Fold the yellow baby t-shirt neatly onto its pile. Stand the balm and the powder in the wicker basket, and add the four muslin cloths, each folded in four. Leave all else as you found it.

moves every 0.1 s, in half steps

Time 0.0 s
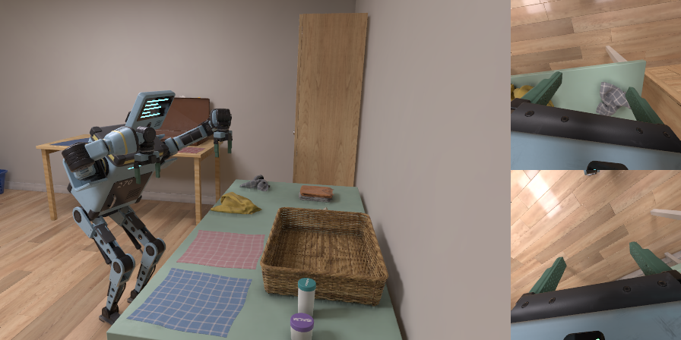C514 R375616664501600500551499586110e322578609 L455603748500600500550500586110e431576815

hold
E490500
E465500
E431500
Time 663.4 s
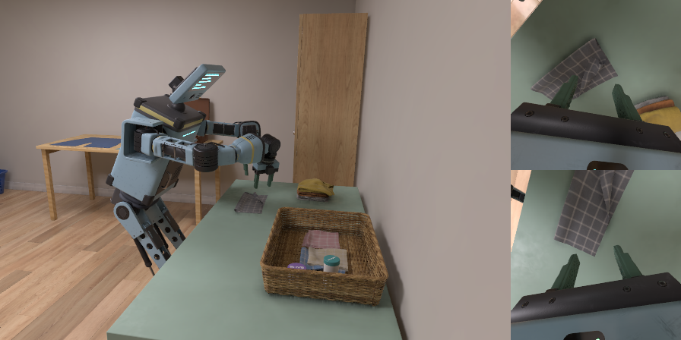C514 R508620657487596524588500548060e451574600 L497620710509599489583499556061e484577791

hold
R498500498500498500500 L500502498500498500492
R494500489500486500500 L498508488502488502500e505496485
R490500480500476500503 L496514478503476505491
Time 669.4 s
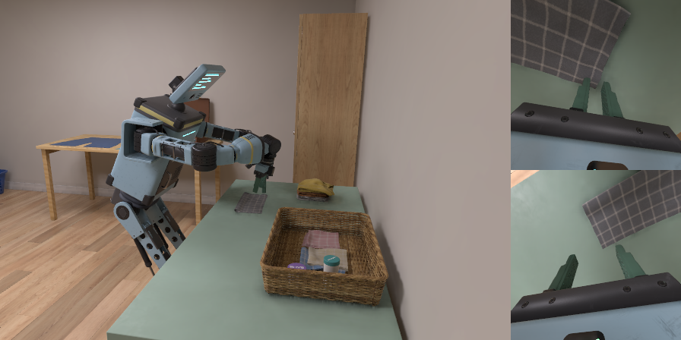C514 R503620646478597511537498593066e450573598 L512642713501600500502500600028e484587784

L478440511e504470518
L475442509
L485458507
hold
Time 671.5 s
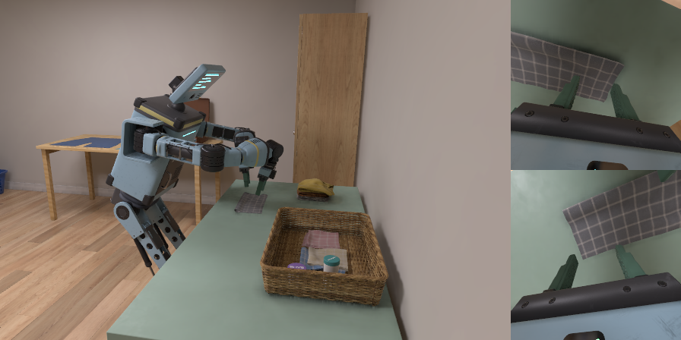C514 R505629662473596508524499597066e456577611 L490633703513599497510501600060e485584782

R505526546500492500500 L475506458498506492500e506500460
R505526548500494500500 L479510457501504496504e505500454
R504528552500494500500 L482516453502504498500e502506451
R505530554500494500500 L482524449500504498504
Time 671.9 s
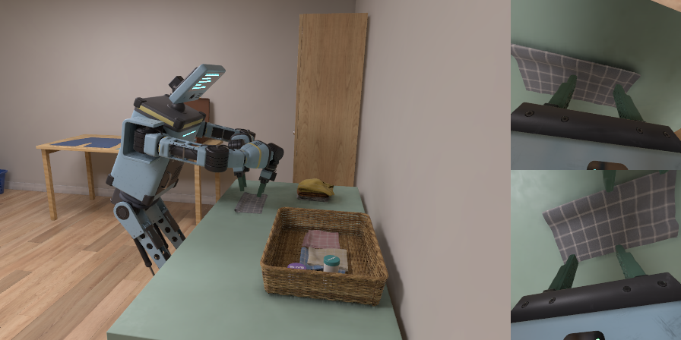C514 R506635672473596506519499598066e459579620 L486636693516599497513500599068e486585772

R503530556498494500500 L483530446499504496500
R502528553498494498500 L486528450499504496500
R501518535500496498500 L491516467500504498500
L498506488
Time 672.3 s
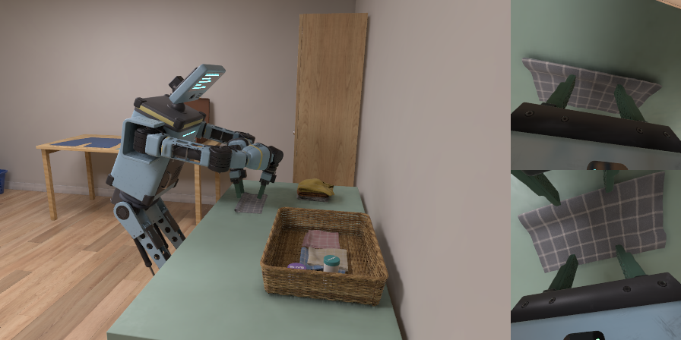C514 R506640681473596504516500599066e461582630 L483641685518598497516500599068e485588762

hold
hold
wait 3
L500500502
hold
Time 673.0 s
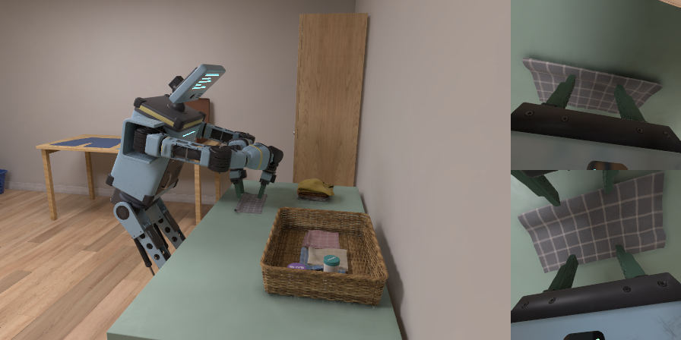C514 R506640681473596505516500599066e461582629 L483641685518598497516500599068e485588762

hold
hold
R502512500 L500510500
R502522500 L500522500
R500526500 L500526500
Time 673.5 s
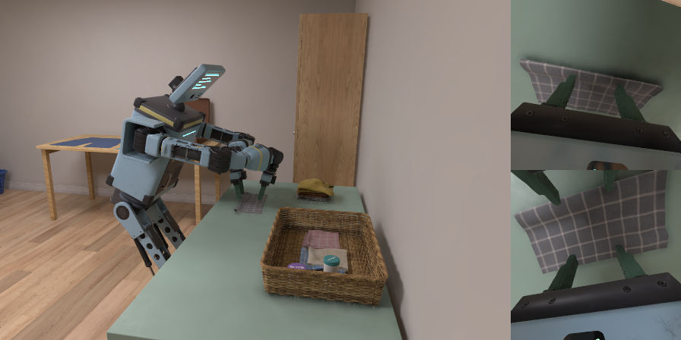C514 R506642681473596505516500599066e461583630 L483643685518598497516500599068e485590762

R500526500 L500524498
R500526500 L500524498500500498500
R500524500 L498524498
R500514500 L498514500
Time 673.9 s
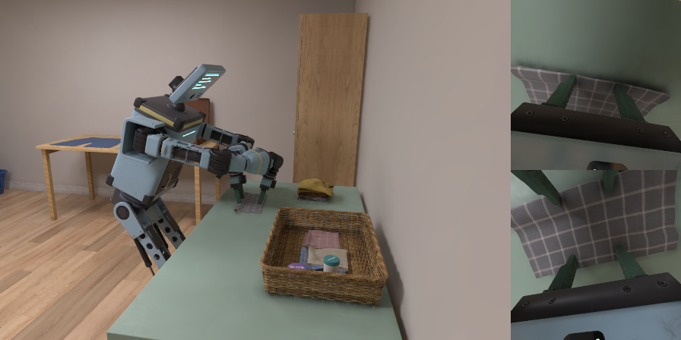C514 R506647681473596505516500599066e461586631 L483648685519598497516500599068e484593762

R500506500 L500504500
hold
hold
R500502500 L500502500
R498504500 L502504500
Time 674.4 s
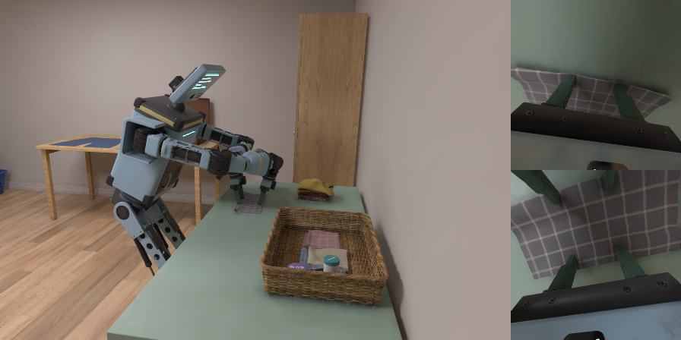C514 R506648681473596505516500599066e460586631 L483649685519598497516500599068e484593762

R498506500 L502508500
R498508500 L502508500
R498508500 L500510500
R498510500
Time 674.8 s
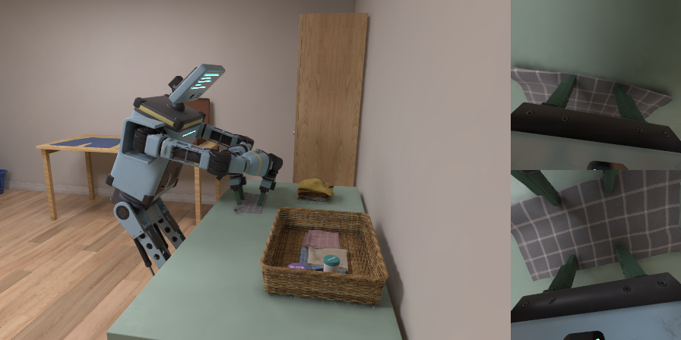C514 R506649681473596505516499599066e460586631 L483649685519598497516500599068e484593762

R498510500498500502503
R498508500498500502503 L500508500
R498508500498498500490 L500508500498500502490
R500508500500498500490
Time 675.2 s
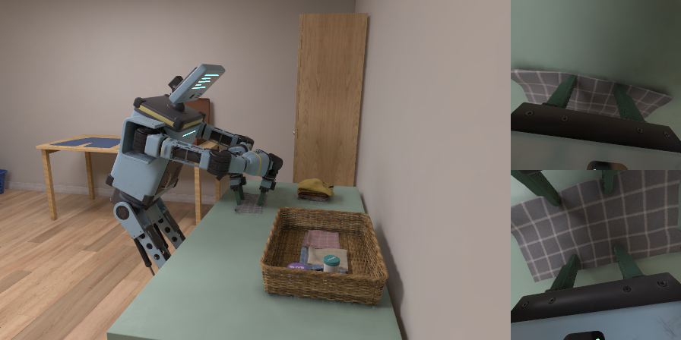C514 R506649681473596505516500599058e460586631 L483649685519598498516499599060e484593762

R500508498498500500504 L502508500498500500500
L502506498498500500504
R500506498498500502490 L500506498498500500496
R500506498500500502490 L502508500
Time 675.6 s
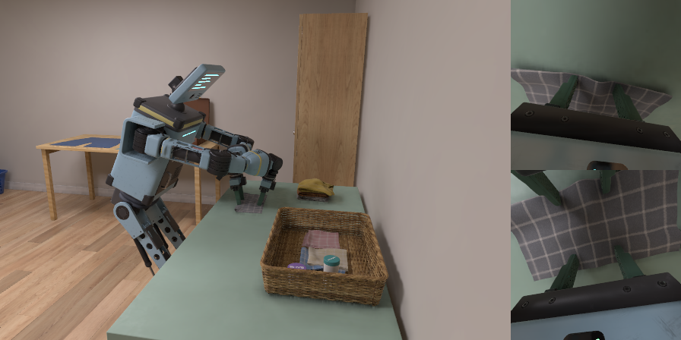C514 R506649681473596505516500599057e460586631 L483649685519598498516499599056e484593762

hold
R500508498498500500503
R500508498498500500496 L500508500500500500493
hold
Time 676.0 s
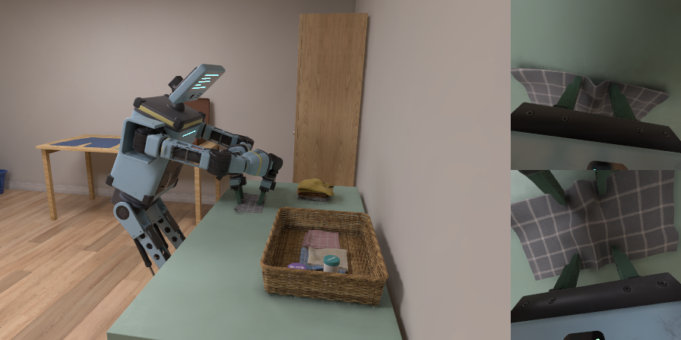C514 R506649681473596505515500599049e460586631 L483649685519598498516499599048e484593762

R500506498
hold
R500508498498500500492 L500508500498500500494
hold
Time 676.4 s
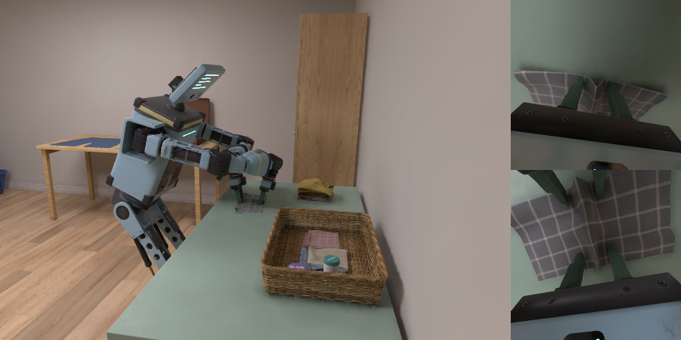C514 R506649681473596504515500599041e460586631 L483649685520598498516499599042e484593762

hold
hold
R500506498500500502495 L500508498498500502493
hold
R500508498
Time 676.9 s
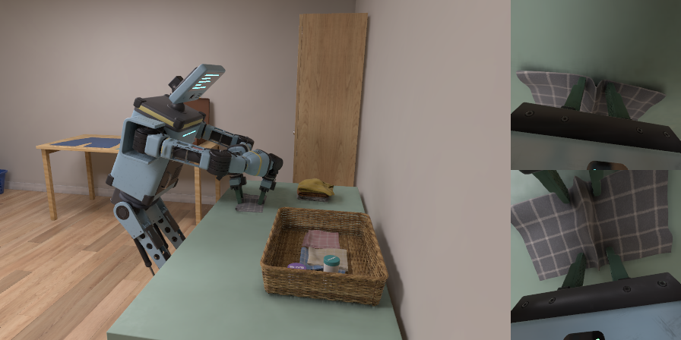C514 R506649681473596505515499599036e460586631 L483649685519598497516499599035e484593762

hold
R500508498498500500492 L502508500500500500494
hold
hold
hold
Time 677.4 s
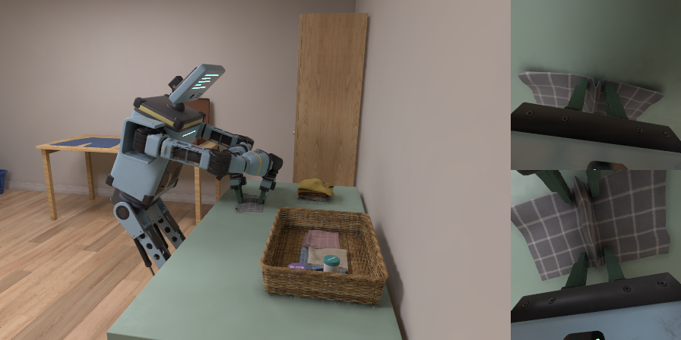C514 R506649681473596504515500599029e460586632 L483649685519598498516499599030e484593762

R500508498500502500494 L500508500498500500493
hold
hold
hold
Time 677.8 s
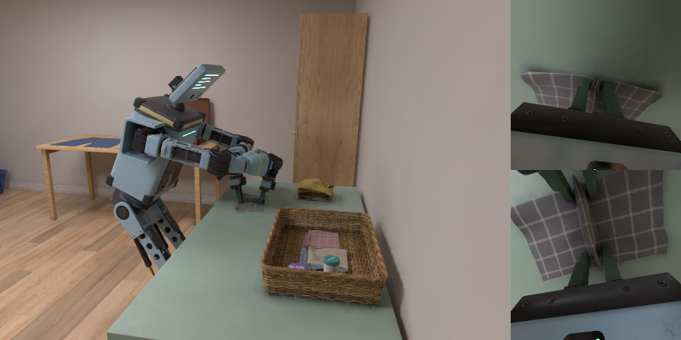C514 R506649681473596505516499599023e460586631 L483649685520598497516500599023e484593762

R500508498498500500493 L500510500500500502494
hold
L500508498
hold
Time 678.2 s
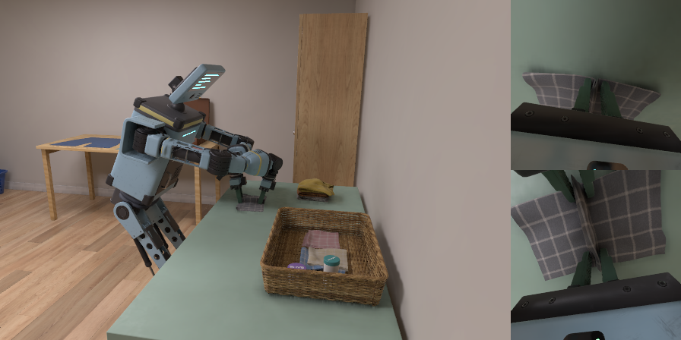C514 R506649681473596504516500599017e460586631 L483649685519598498516499599017e483593762

R500508498500500502494 L500508498498500500493
L500508500
hold
hold
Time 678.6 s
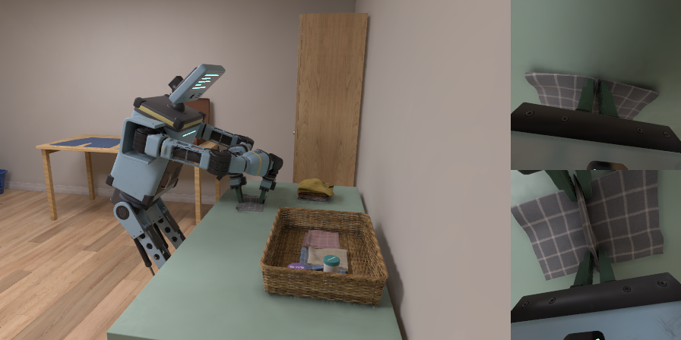C514 R506649681473596505516500599012e460586631 L483649685519598497516500599011e484593762

R500506498498500500496 L500508500500500500497
R500508498
hold
hold
R500508498500500500495 L500510500500500502495
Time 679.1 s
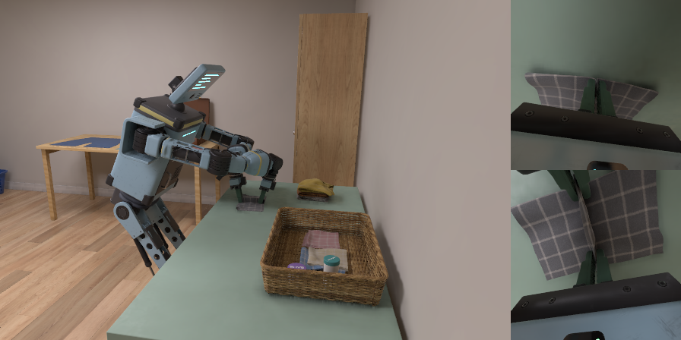C514 R506649681473596504516500599006e460586632 L483649685520598497516500599006e483593762

hold
L500508500
hold
hold
hold
L500510502
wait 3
R500506498 L500508502
L500506502
R500504498
R500502498 L500504500
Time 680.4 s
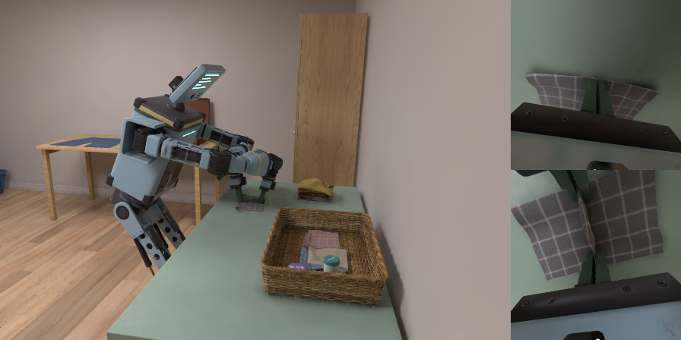C514 R506649681473596504516500599003e460586631 L483649685519598497516500599003e483594762

R502502498
R502500498 L500502502
L498500502
R502498500
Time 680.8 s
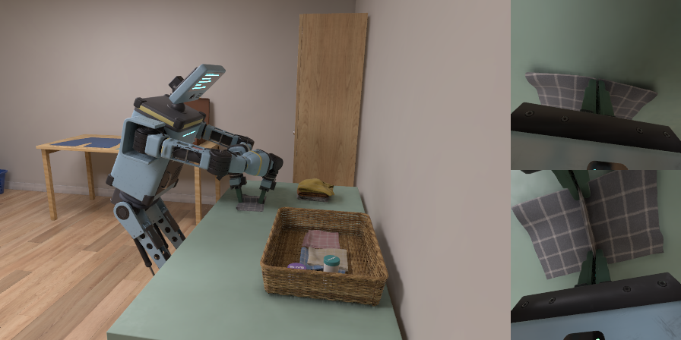C514 R506649681473596504516500599003e460586631 L483649685519598497516500599003e483593762

hold
R500500500 L500500500
hold
hold
R500492500 L500492500
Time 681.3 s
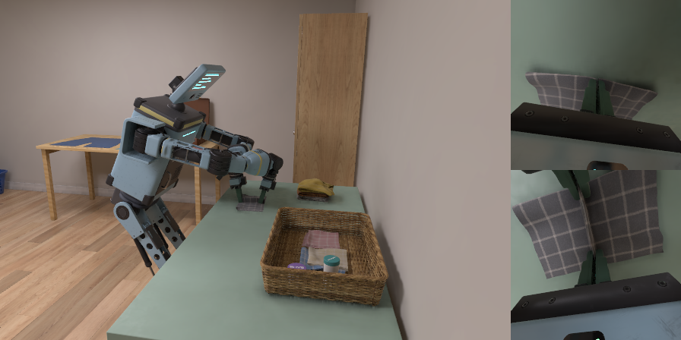C514 R506648681473596504516500599003e460586631 L483649685519598497516500599003e484593762

R500484500 L500482500
R500476500 L500476500
R500474500 L498476500
R500472500 L500472498
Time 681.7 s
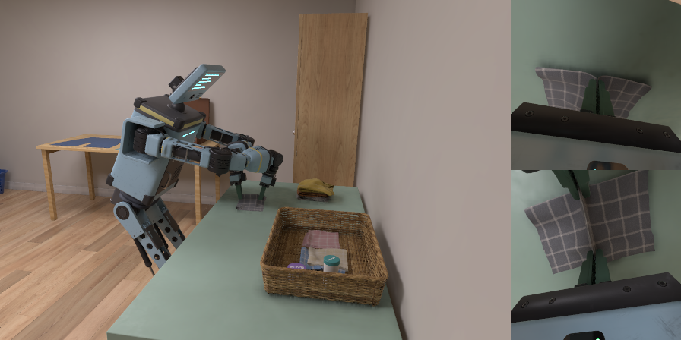C514 R506643681473596504516500599003e461584630 L483644685519598497516500599003e484591762

R500472500 L500470500
R502468500500502500500 L500468500500502500500
R500462500500504502500 L500464500
R500456500 L500456500500504500500
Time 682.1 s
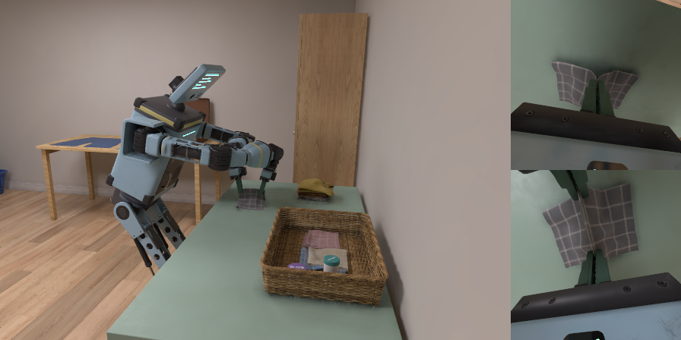C514 R506636681472596505517500598003e461581629 L483636685519598497517500599003e485588762

R500454498500504500500 L500454502e508470498
R500452498500504500500 L500452502500504500500
R500454498500504500500 L500454502
R502456498500504500500 L500458502502504500500
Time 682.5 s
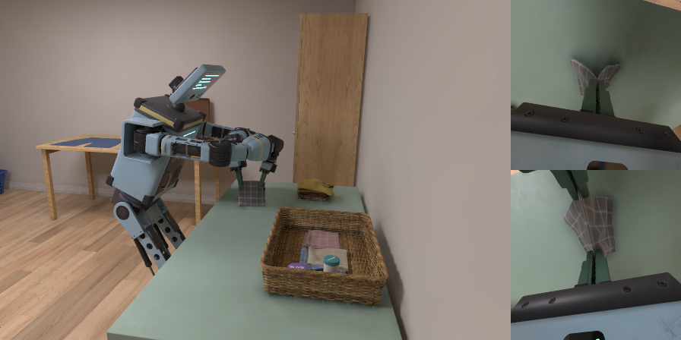C514 R506625681473596506520500598003e462576628 L483626685519598496520500598003e487582762

R500462498500504500500 L500462502502506500500
R500468498500512500500 L501466504500512500500
R500470498502522498500 L503470504500520498500
R499474496501526496500 L504474507501526496500
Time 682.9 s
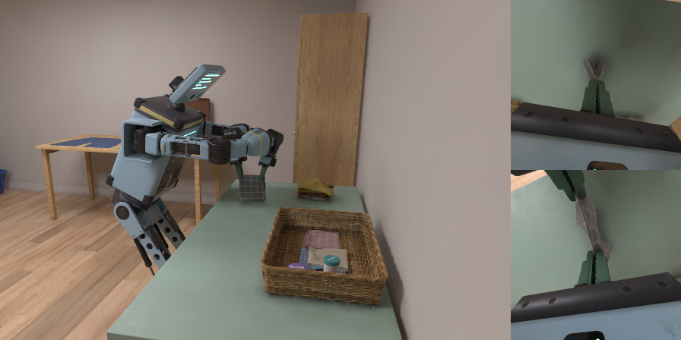C514 R506618680475596509531499595003e462572625 L484619686519598494531499595003e487578763

R499476494499526496500 L505476507501526496500
R496476493500526498500 L506478509499526496500
R496476493502526498500 L508478511500526498500
R496480491501526496500 L509478515502526498500
